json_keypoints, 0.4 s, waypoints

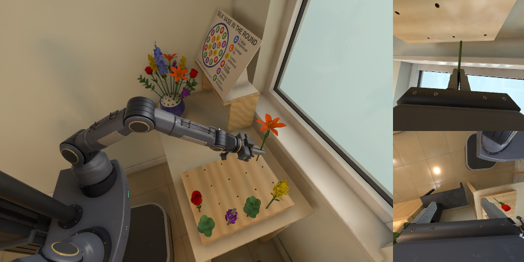R 283 -377 409, 0 0 -100, 0 100 0, 110. L 787 84 106, 86 -12 -49, 14 99 -1, 5. Base. Camera 458 -298 806, 8 63 -77, 98 -20 -6
{"right": {"points": [283.0, -377.4, 528.5, 282.7, -442.3, 408.5, 282.7, -312.3, 408.6]}, "left": {"points": [683.1, 99.2, 164.7, 788.3, 96.4, 105.8, 785.0, 72.1, 106.0]}, "base": [0.0, 0.0, 0.000]}

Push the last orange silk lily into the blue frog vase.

{"right": {"points": [282.8, -377.6, 528.5, 282.5, -442.4, 408.5, 282.5, -312.4, 408.6]}, "left": {"points": [578.8, 180.5, 180.2, 686.5, 194.1, 128.0, 687.7, 174.2, 129.1]}}
